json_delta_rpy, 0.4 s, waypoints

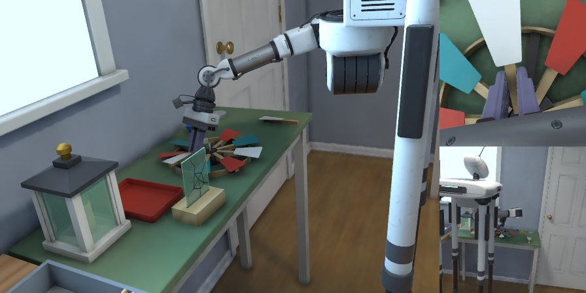R 719 -93 50, 14 39 -91, 93 -36 0, 11. Base. Camera 62 858 565, 47 -79 -40, -88 -47 -11

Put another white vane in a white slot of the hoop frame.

{"arm": {"position": {"x": -0.4, "y": 1.0, "z": -18.0}, "grip": 0.00}, "base": {"forward": 0.0, "left": 0.1, "turn_left": 0.0}}
